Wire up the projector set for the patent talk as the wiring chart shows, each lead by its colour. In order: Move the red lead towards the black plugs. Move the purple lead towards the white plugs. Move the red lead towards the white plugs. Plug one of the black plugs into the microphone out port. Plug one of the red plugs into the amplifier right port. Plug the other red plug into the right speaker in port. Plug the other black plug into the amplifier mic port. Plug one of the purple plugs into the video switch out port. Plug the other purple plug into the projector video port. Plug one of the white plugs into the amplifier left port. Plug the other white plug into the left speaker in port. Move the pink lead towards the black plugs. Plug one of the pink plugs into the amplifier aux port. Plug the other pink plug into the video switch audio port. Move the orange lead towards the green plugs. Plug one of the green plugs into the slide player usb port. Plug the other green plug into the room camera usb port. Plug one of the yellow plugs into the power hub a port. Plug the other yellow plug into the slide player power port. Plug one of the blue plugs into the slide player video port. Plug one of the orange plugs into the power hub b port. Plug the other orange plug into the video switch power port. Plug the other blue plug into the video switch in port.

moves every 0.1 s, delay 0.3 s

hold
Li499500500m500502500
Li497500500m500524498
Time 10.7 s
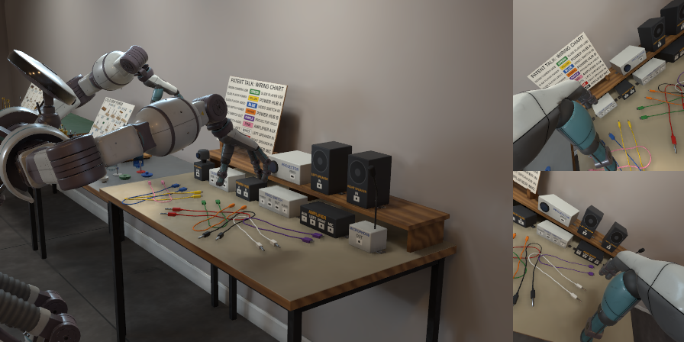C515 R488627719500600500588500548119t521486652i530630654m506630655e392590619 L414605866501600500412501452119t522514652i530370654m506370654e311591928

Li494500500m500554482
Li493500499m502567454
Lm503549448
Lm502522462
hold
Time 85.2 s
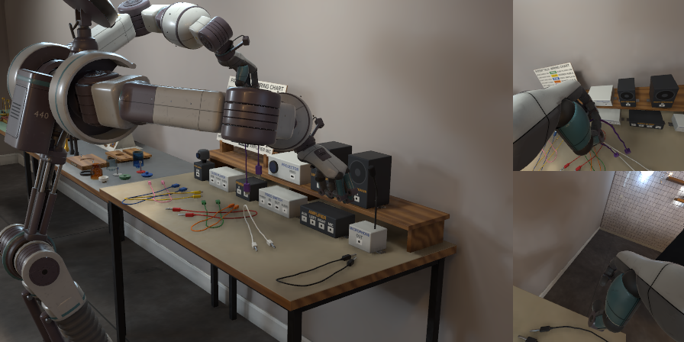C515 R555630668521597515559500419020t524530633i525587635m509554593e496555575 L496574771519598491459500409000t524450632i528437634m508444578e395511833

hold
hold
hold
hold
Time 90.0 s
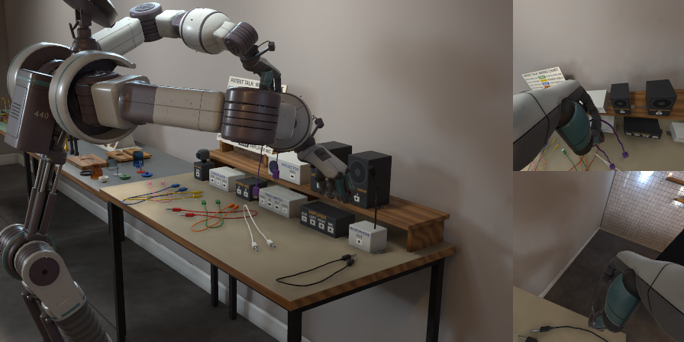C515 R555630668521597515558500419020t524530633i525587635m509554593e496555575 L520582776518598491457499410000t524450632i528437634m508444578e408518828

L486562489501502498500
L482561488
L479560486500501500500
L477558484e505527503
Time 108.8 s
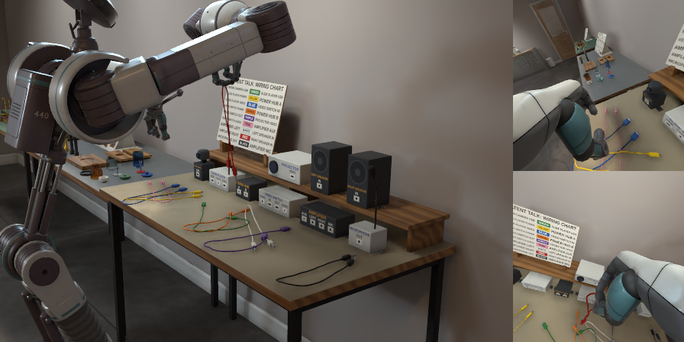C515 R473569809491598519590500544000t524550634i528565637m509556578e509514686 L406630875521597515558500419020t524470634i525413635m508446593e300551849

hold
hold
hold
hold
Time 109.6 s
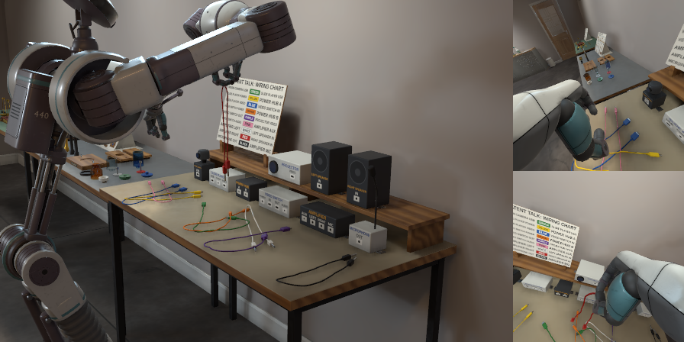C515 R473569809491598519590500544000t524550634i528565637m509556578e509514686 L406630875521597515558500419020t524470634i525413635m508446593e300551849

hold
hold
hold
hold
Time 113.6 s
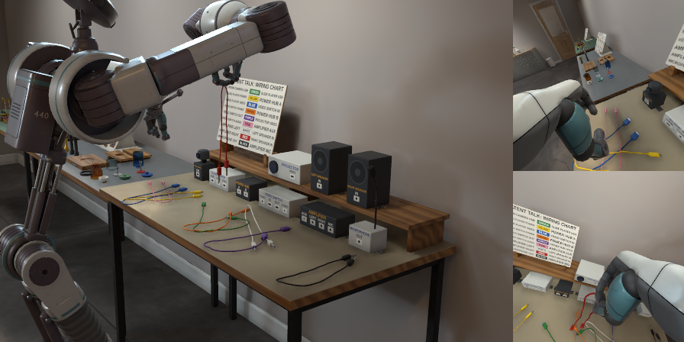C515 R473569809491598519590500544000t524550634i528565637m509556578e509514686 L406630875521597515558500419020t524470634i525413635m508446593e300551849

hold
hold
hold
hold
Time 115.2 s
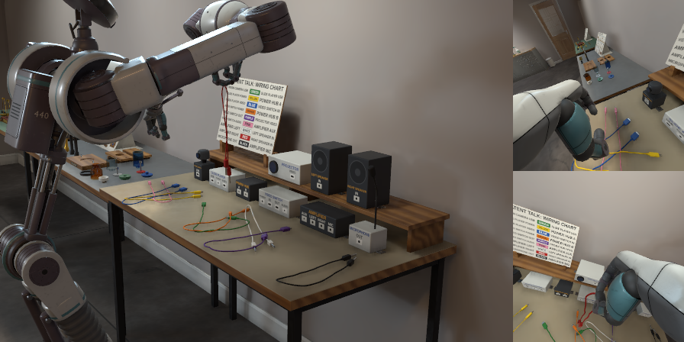C515 R473569809491598519590500544000t524550634i528565637m509556578e509514686 L406630875521597515558500419020t524470634i525413635m508446593e300551849

hold
hold
hold
hold
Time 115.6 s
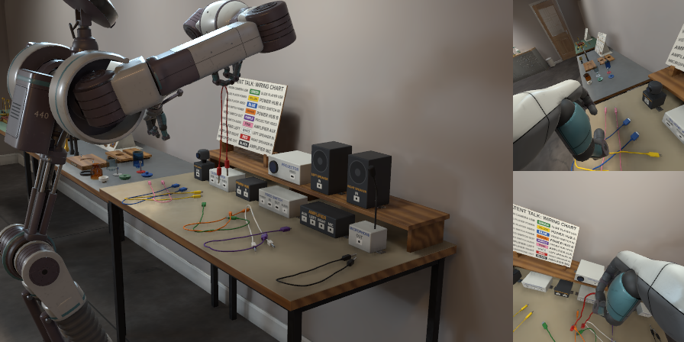C515 R473569809491598519590500544000t524550634i528565637m509556578e509514686 L406630875521597515558500419020t524470634i525413635m508446593e300551849

hold
hold
hold
hold
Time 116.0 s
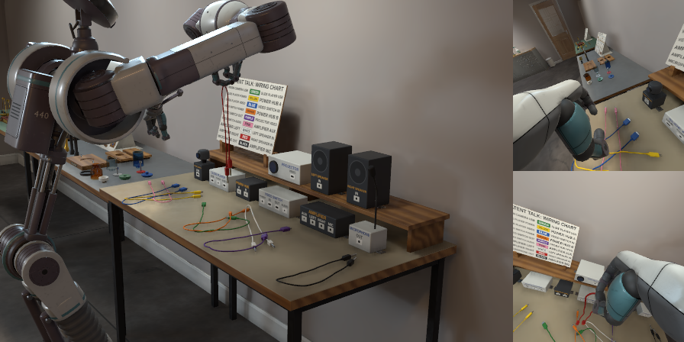C515 R473569809491598519590500544000t524550634i528565637m509556578e509514686 L406630875521597515558500419020t524470634i525413635m508446593e300551849

hold
hold
hold
hold
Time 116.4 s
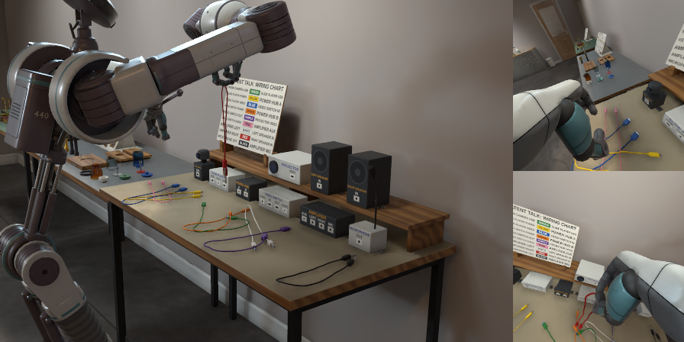C515 R473569809491598519590500544000t524550634i528565637m509556578e509514686 L406630875521597515558500419020t524470634i525413635m508446593e300551849

hold
hold
hold
hold
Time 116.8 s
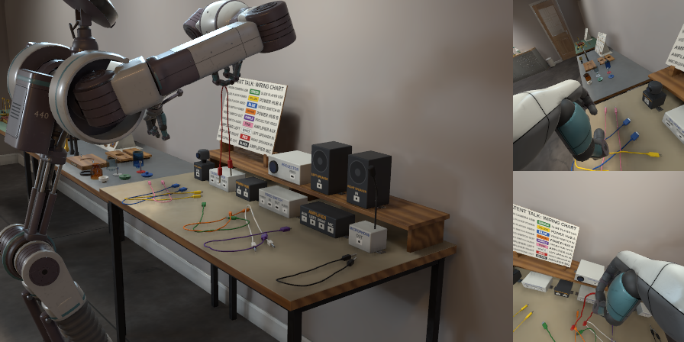C515 R473569809491598519590500544000t524550634i528565637m509556578e509514686 L406630875521597515558500419020t524470634i525413635m508446593e300551849

hold
hold
hold
hold
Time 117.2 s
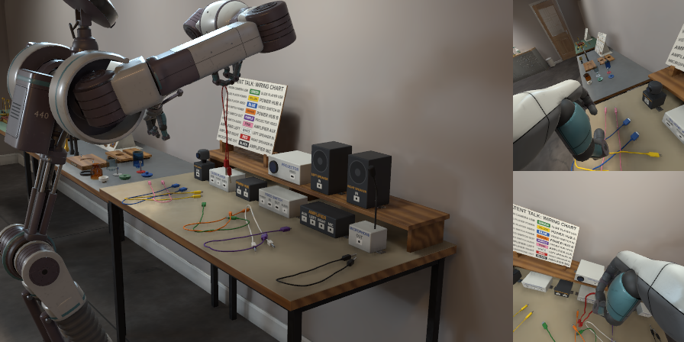C515 R473569809491598519590500544000t524550634i528565637m509556578e509514686 L406630875521597515558500419020t524470634i525413635m508446593e300551849

R501500500
R504500497
R510501492
R520502483
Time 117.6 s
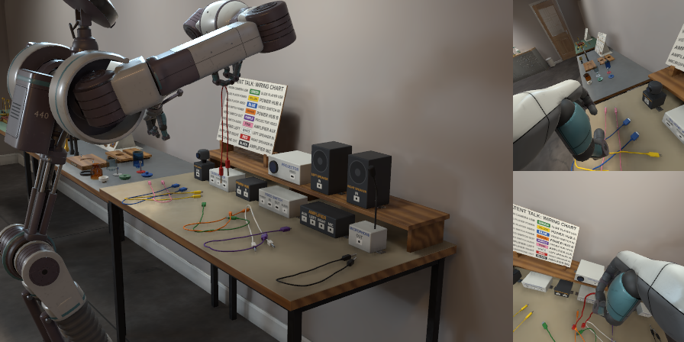C515 R473569809491598519590500544000t524550634i528565637m509556578e509514686 L406630875521597515558500419020t524470634i525413635m508446593e300551849

R529504475
R540505466t504525483i505476481
R546507460500499500500t503521486i504479484m500501498
R550507457t503517489i504482487m500501497e513514441
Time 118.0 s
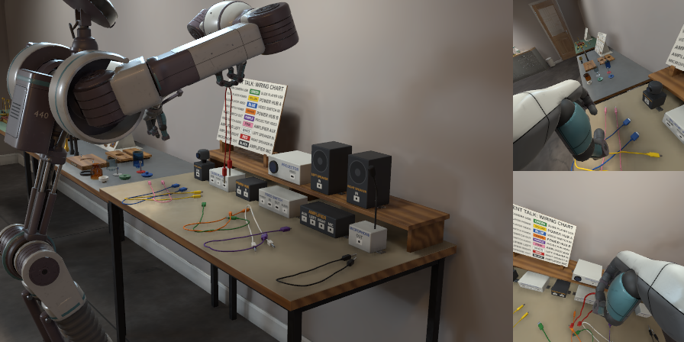C515 R479570803491598519590500544000t524550634i528565637m509556578e512516678 L406630875521597515558500419020t524470634i525413635m508446593e300551849

R549507457t502517490i503483488m500501499e509512441
R549505458t503519488i504481486m500500501
R549506458t504522486i505479484m500499502
R549508458499499501500t504524484i505476482
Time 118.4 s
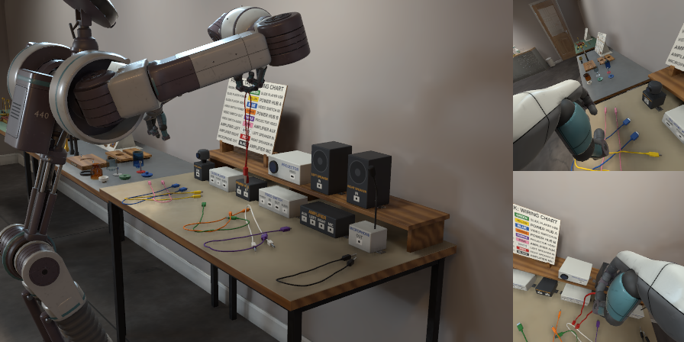C515 R498573787491598519590499544000t524550634i528565637m509557576e518521655 L406630875521597515558500419020t524470634i525413635m508446593e300551849

R550507457t505527481i506474479e499517446
R550507457t505528480i506473478m500500501e496515449
R550506457500500499500e494515451 L500500500
R549506458e492513454
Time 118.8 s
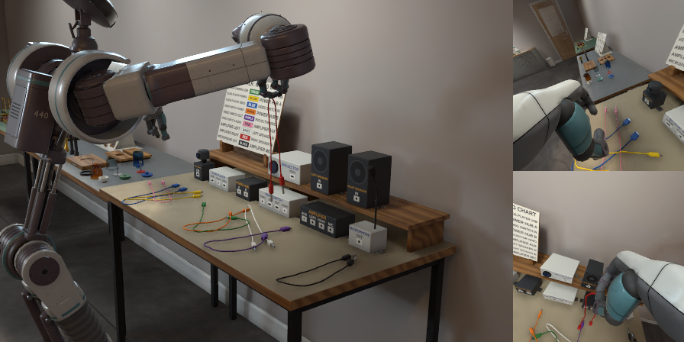C515 R518576770490598518589501545000t524550634i528565637m509556578e518529634 L406630875521597515558500419020t524470634i525413635m508446593e300550849

R549507458i506473478 Le500503500
R549507458
R548511457500499500500
R541521459
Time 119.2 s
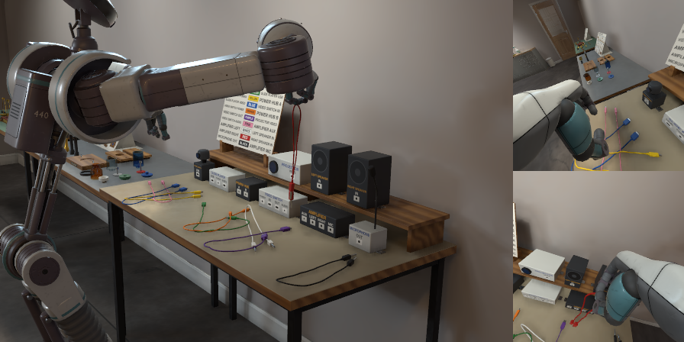C515 R537578753491598518589500546000t524550634i528565637m509556578e515534615 L406630875521597515558500419020t524470634i525413635m508446593e300550849

R531534461500499500500
R512548470500499500500e491520474
R497556479500499499500e492518479
R486562486500499499500e493518482
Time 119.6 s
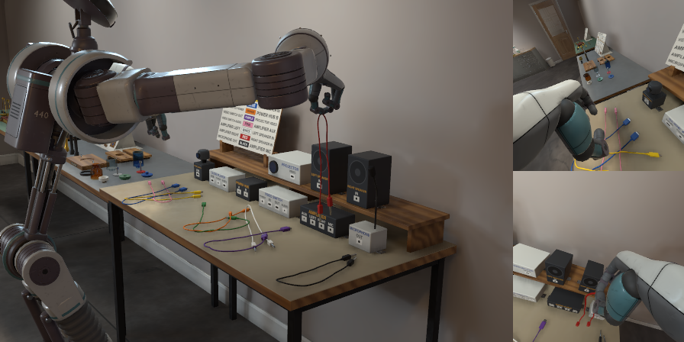C515 R554586737490598518588500547000t524550634i528565637m509556578e511542601 L406630875521597515558500419020t524470634i525413635m508446593e300551849

R484561487500499499500t504525483i505476481m500500499
R481561485500498500500t504521486i505479484m500501498
R479560483t503518489i504482487m500501497
R475557480500498501500t502514492i503486490m500500499
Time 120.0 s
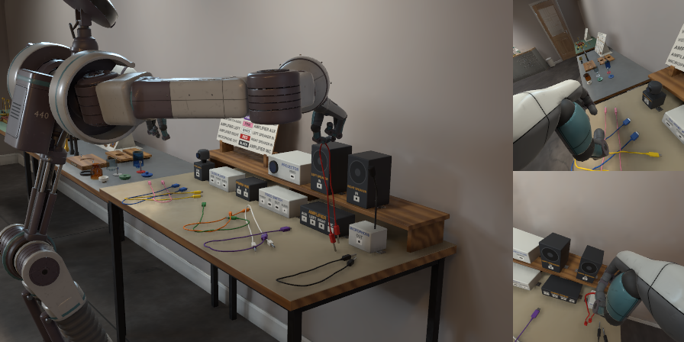C515 R551609730491598518588499548000t524550634i528565637m509556578e508549593 L406630875521597515558500419020t524470634i525413635m508446593e300551849

R472555478
R470552476500499500500m500499502e488513481
R469552476500499500500
R468551475500498500500
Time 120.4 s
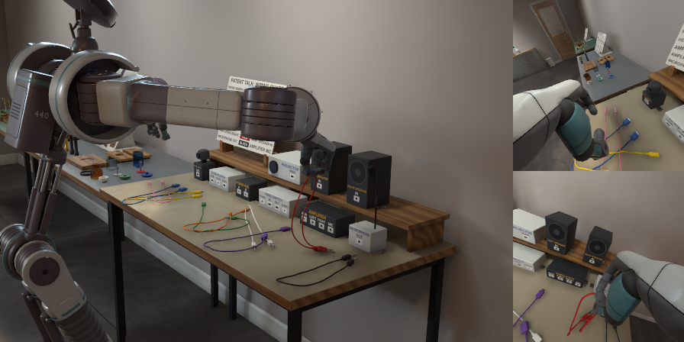C515 R541633722489598518586500550000t524550634i528565637m509556576e505558587 L406630875521597515558500419020t524470634i525413635m508446593e300551849

R467552474
R466549473500499500500
R464547472500499500500
R462544470500498500500
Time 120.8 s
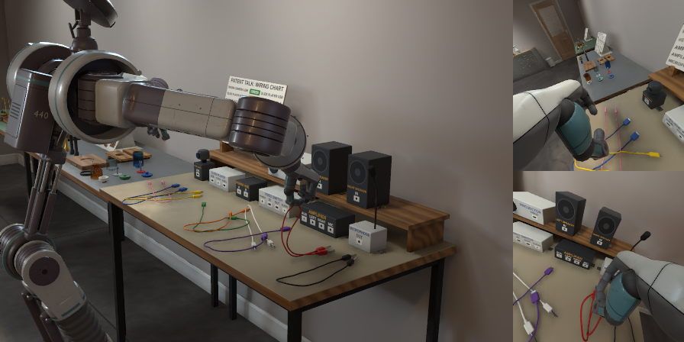C515 R529653712490598518585500552000t524550634i528565637m509556578e500563579 L406630875521597515558500419020t524470634i525413635m508446593e300551849

R463540471
R474526480
R487513490
R495505496500499500500t502515491i503484489m500500501
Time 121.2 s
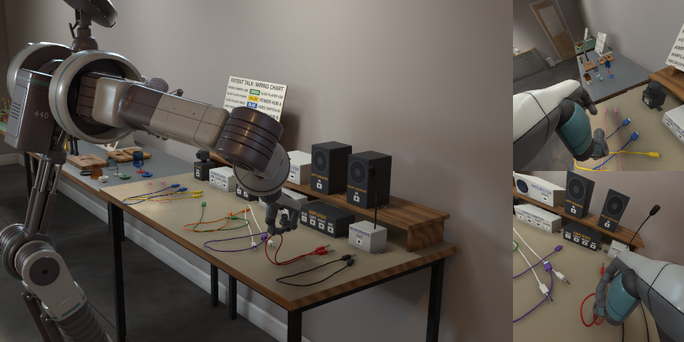C515 R514671701489598517584500554000t524550634i528565637m509556578e494568573 L406630875521597515558500419020t524470634i525413635m508446593e300551849

R496505497t502514492i503485490e500498500
R496504497
R497503498
R496504497
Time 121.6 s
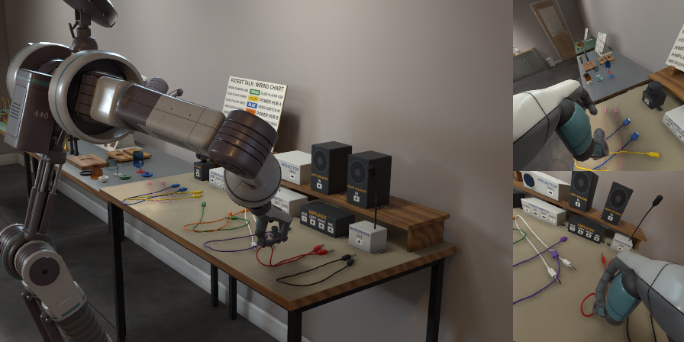C515 R510675698489598517584500554000t525550634i528565637m509556579e492569571 L406630875521597515558500419020t524470634i525413635m508446593e300551849

R496504497
R496504497
R496504497e496505496
R496504497e493510494
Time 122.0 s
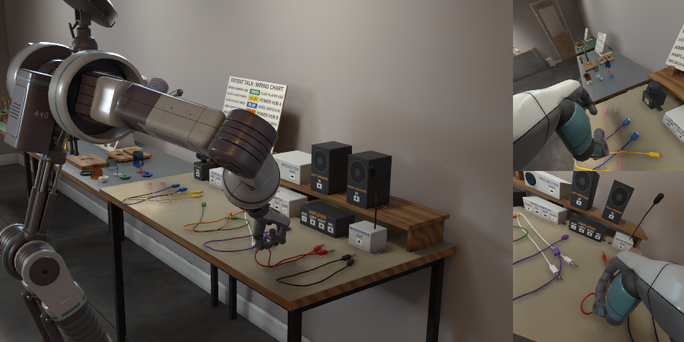C515 R508676697489598517584500554000t525550634i529565637m509556579e492568571 L406630875521597515558500419020t524470634i525413635m508446593e300551849

R495505496e492510493
R495504497e493510495
R496504498e492511493
R496505497e492511493
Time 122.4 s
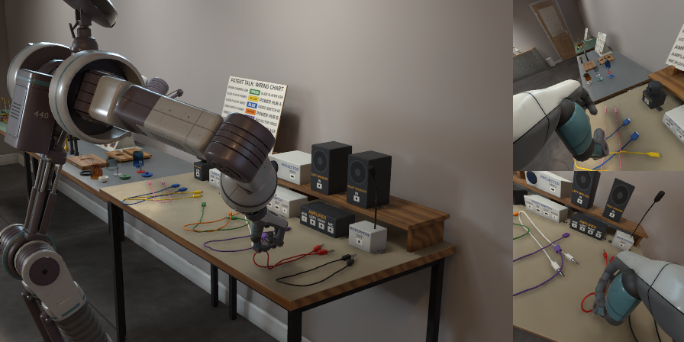C515 R506678695489598517584500554000t525550634i529565637m509556579e490571569 L406630875521597515558500419020t524470634i525413635m508446593e300551849

R497504496e491509493
R496504496500499500500e491509493
R496504497e491510493
R496505496e491511494
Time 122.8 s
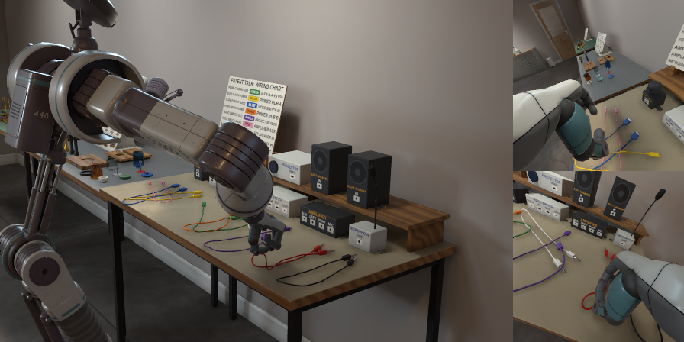C515 R505679694489598517584500554000t525550634i529565637m509556579e487575566 L406630875521597515558500419020t524470634i525413635m508446593e300551849

R496504497e490511493
R495505497e489512493
R494506497e488513493
R495505495e487512493
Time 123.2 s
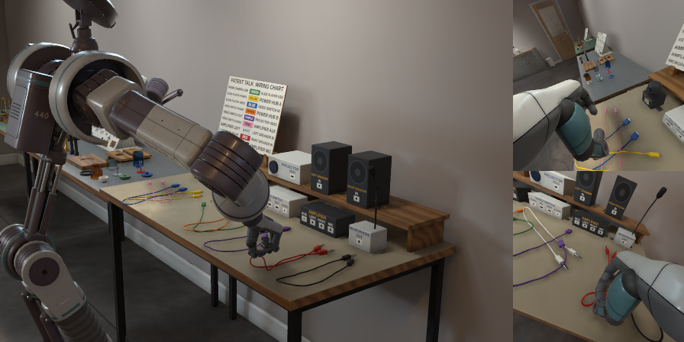C515 R503681693489598517583500555000t525550634i529565637m509556579e483579564 L406630875521597515558500419020t524470634i525413635m508446593e300552849

R495506495e487513492
R495506496e487513492
R495506497t502515491i503484489e487514493
R495504496t502516490e486512493
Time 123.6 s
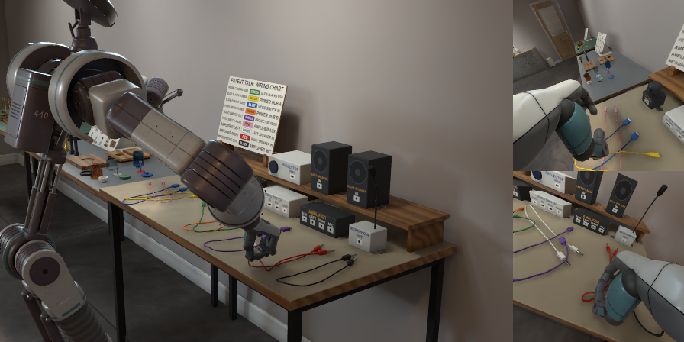C515 R501683691489598517583500555000t525550634i528565637m509556579e478584561 L406630875521597515558500419020t524470634i525413635m508446593e300551849

R495506495t502514492i503485490e486512493
R495505496t502515491e487511494
R495505496t502514492e486512494
R494506495e483514493
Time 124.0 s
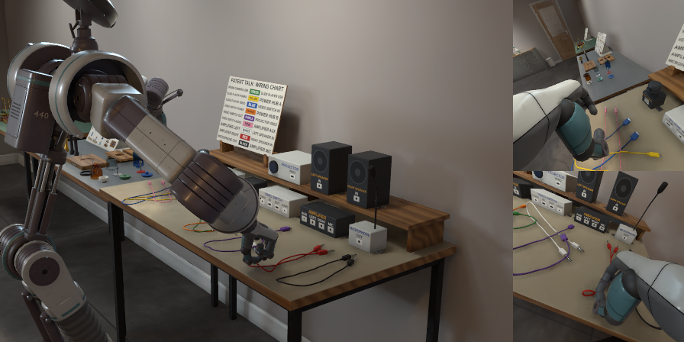C515 R499685690489598517583500555000t524550634i528565637m509556579e473589558 L406630875521597515558500419020t524470634i525413635m508446593e300551849

R492508494e479517492
R493507495e482515494
R496504497e489509497
Re497503499
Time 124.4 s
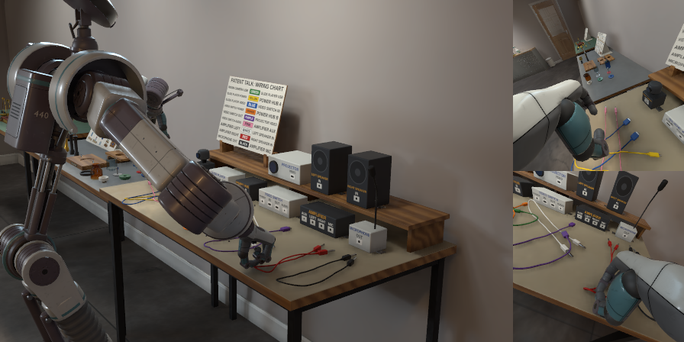C515 R497687688489598517583500555000t524550634i528565637m509556579e466594556 L406630875521597515558500419020t524470634i525413635m508446593e300551849

hold
hold
hold
hold
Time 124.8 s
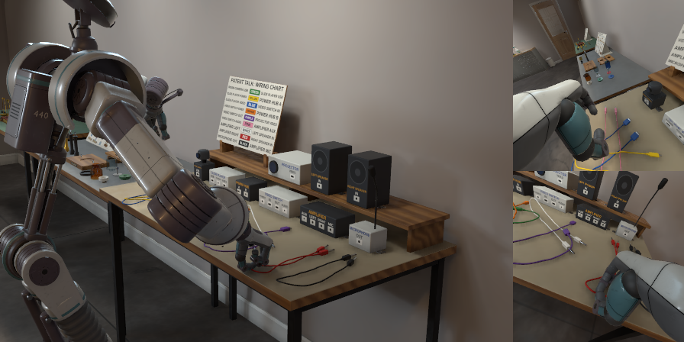C515 R496688687489598517583500555000t524550634i528565637m509556579e464597555 L406631875521597515558500419020t524470634i525413635m508446593e300552849

Rt502513492i503486491
Rt501505495i501495494m500499504
Rt500491499i499511498m500498509
Rt500481500i498521498m500499508
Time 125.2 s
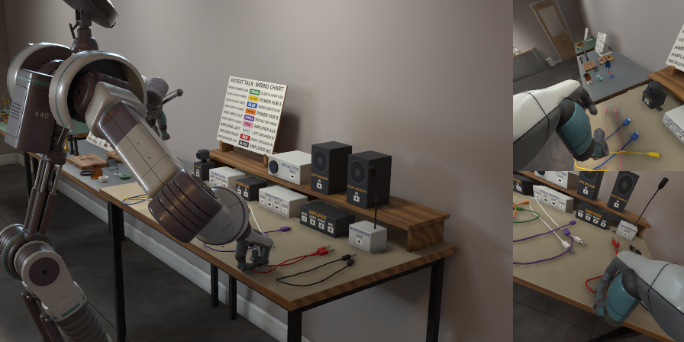C515 R496688687489598517583500555000t524550634i528565637m509556579e464597555 L406630875521597515558500419020t524470634i525413635m508446593e300551849

Rt500479502i497522500
Rt500486502i498513501m500500507
Rt500496499
hold
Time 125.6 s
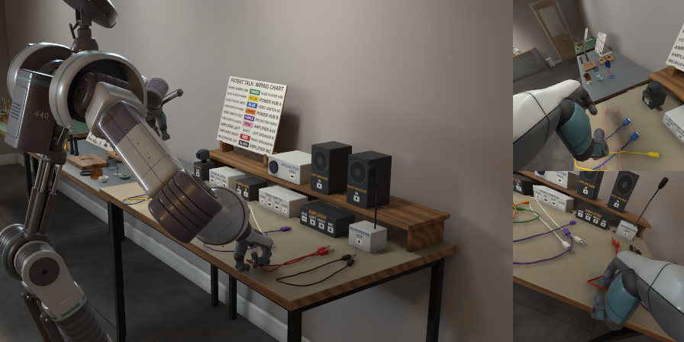C515 R496688687489598517583500555014t524534634i526583635m509554587e464597555 L406630875521597515558500419020t524470634i525413635m508446593e300551849

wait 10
R500499500
hold
R500499500
R500496500
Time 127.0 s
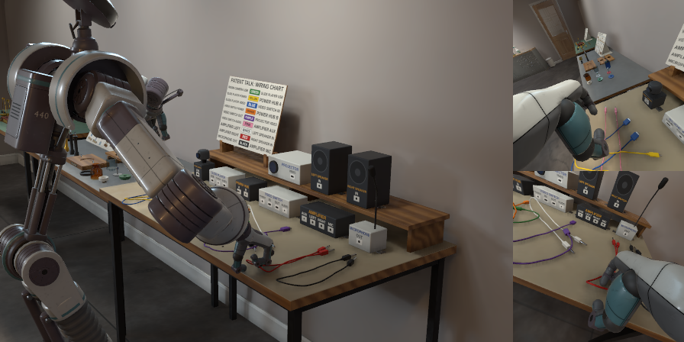C515 R496688687489598517583500555020t524530633i525587635m509554593e464597555 L406630875521597515558500419020t524470634i525413635m508446593e300552849

R500491500
R500481500
R500472500
R501467500
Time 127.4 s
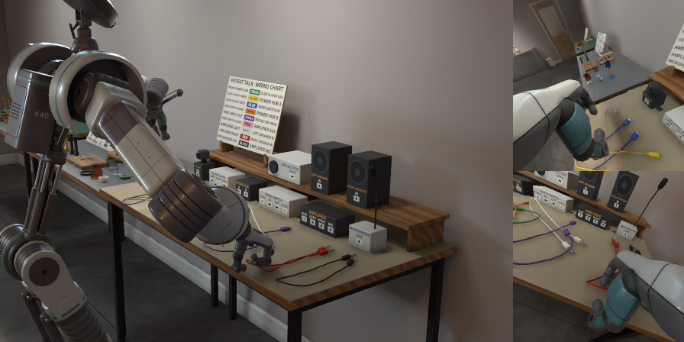C515 R496687687489598517583500555020t524530633i525587635m509554593e464595555 L406630875521597515558500419020t524470634i525413635m508446593e300552849

R501469501
R500477501
R500485500
R500493500
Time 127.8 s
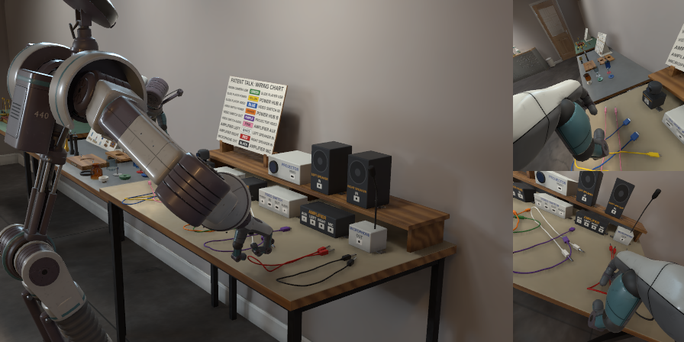C515 R496676687489598517583499555020t524530633i525587635m509554593e470582554 L406630875521597515558500419020t524470634i525413635m508446593e300551849

hold
hold
Ri500499500
R503499500500502500500t500504500i500496500
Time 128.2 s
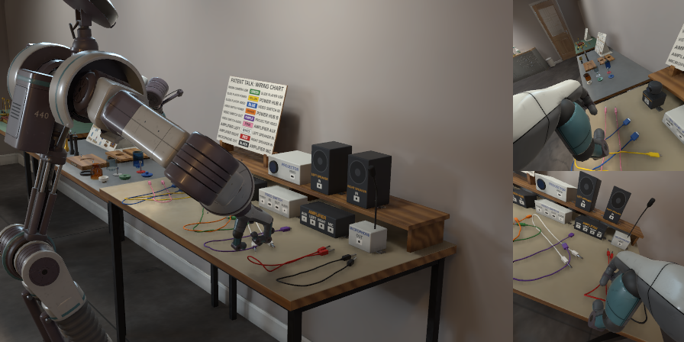C515 R496671687489598517583500555020t524530633i525587635m509554593e472577555 L406630875521597515558500419020t524470634i525413635m508446593e300552849

R508498501501505501500t500505500i501495500
R516497504501511501500i501495500
R523496506501517501500i501495500
R529494508502523501500i500496500
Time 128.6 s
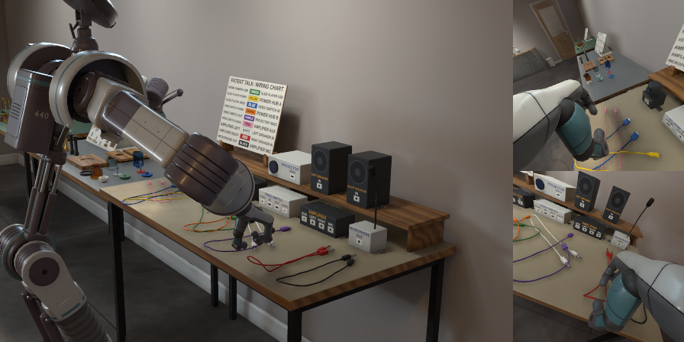C515 R497670687489598518585500553016t524533633i525584635m509554593e472578554 L406630875521597515558500419020t524470634i525413635m508446593e300551849

R535492508503526500500t500501500i500497500
R538492509503528500500t500502500
R538492510502529500500t500499500
R538492511502529499500t501503499i501495498m500500498
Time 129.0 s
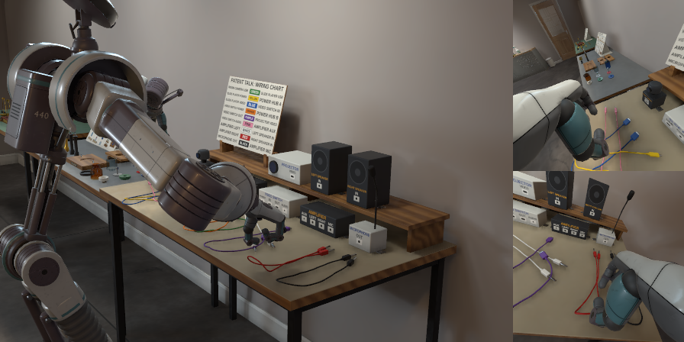C515 R508668690493597523596500527011t524535633i526579635m509554593e467597557 L406630875521597515558500419020t524470634i525413635m508446593e300551849

R537493512502529499500t500501500i500500499m499500500e503554541
R532497511502525499500t500501500i500499500e522520533
R527501509501521499500t500501500i500503501m500500501e536491524
R525504505501519498500t500501500e537481519
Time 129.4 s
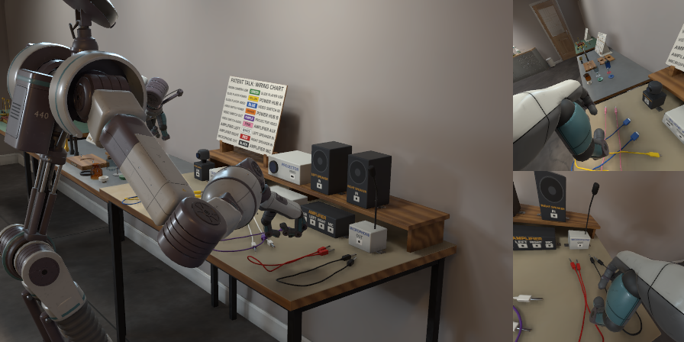C515 R524665694503596528599501488007t525537633i527576634m509554592e466620570 L406630875521597515558500419020t524470634i525413635m508446593e300551849

R526505506502519498500e533487523
R528509507502521499500e530495530
R531511509501524499500e529502536
R534511511502526498500e526508542
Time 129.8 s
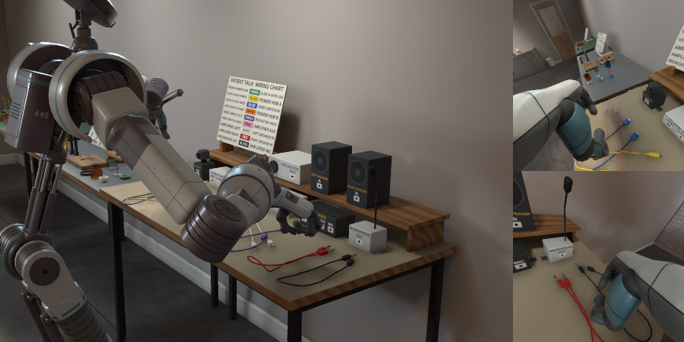C515 R535666697512595529592500461008t525538633i527578635m509554593e479616579 L406630875521597515558500419020t524470634i525413635m508446593e300551849

R536513512501527498500e523512546
R537516512501528498500e521513548
R535516512501526498500e521507547
R528522510501520498500e519500539
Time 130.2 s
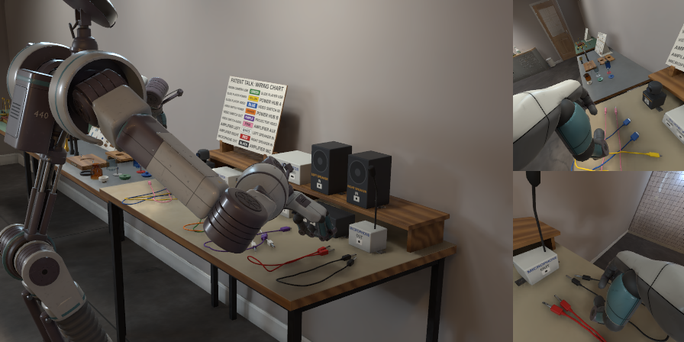C515 R549671701523594525573500432008t525538633i527579635m509554593e490618594 L406631875521597515558500419020t524470634i525413635m508446593e300551849

R521522508500514498500e516496528
R512519504e510495517
R506514502e505497508
Re502498502
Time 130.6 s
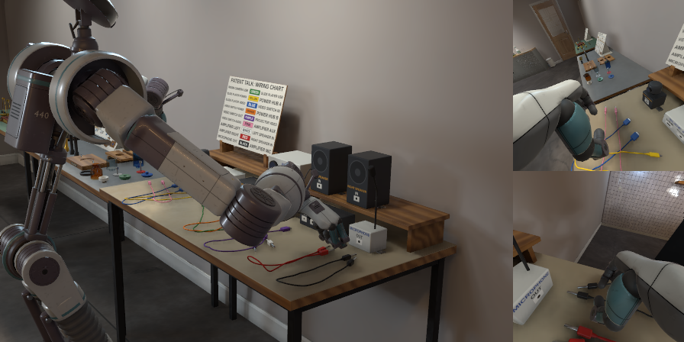C515 R562678705532593519550500414008t525538633i527579635m509554593e497619610 L406630875521597515558500419020t524470634i525413635m508446593e300551849

R500502500
hold
hold
R500495500t499499500i499501500e503495499
